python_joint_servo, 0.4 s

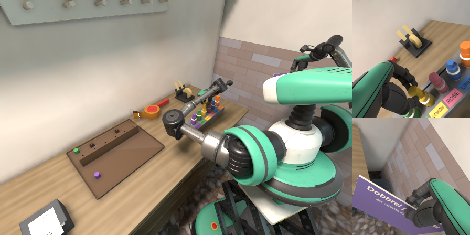R joints 130 87 -73 117 -95 107 -136, 395 -394 342, 0 0 -100, 94 -33 0, 0, tips 16 39 124, 25 51 126, 5 52 125, -10 43 56, -22 42 51. L joints 92 34 -74 107 48 -94 81, 557 62 142, 6 -5 -100, -97 -22 -5, 16, tips 14 -30 124, 24 -61 125, 5 -61 125, -10 -43 56, -22 -42 51. Torso joints 211. Base. Camera -177 538 717, 72 -27 -63, -34 -94 2
right.servo_j([2.268, 1.517, -1.273, 2.043, -1.662, 1.860, -2.376])
right.gripper.move(0.000)
right.move_thumb(0.016, 0.039, 0.124)
right.move_index(0.025, 0.051, 0.126)
right.move_middle(0.005, 0.052, 0.125)
right.move_ring(-0.010, 0.043, 0.056)
right.move_little(-0.022, 0.042, 0.051)
left.servo_j([1.604, 0.592, -1.298, 1.875, 0.834, -1.635, 1.406])
left.gripper.move(0.016)
left.move_thumb(0.014, -0.030, 0.124)
left.move_index(0.024, -0.061, 0.125)
left.move_middle(0.005, -0.061, 0.125)
left.move_ring(-0.010, -0.043, 0.056)
left.move_little(-0.022, -0.042, 0.051)
torso.move(0.211)
base.move(0.000, 0.000, 0.000)

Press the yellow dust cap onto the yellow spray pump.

right.move_thumb(0.020, 0.061, 0.115)
right.move_index(0.021, 0.040, 0.121)
right.move_middle(0.005, 0.044, 0.121)
right.move_little(-0.021, 0.042, 0.051)
left.servo_j([1.596, 0.596, -1.302, 1.873, 0.827, -1.626, 1.405])
left.gripper.move(0.001)
left.move_thumb(0.016, -0.051, 0.117)
left.move_index(0.022, -0.051, 0.122)
left.move_middle(0.005, -0.051, 0.121)
left.move_ring(-0.010, -0.042, 0.056)
left.move_little(-0.021, -0.042, 0.051)
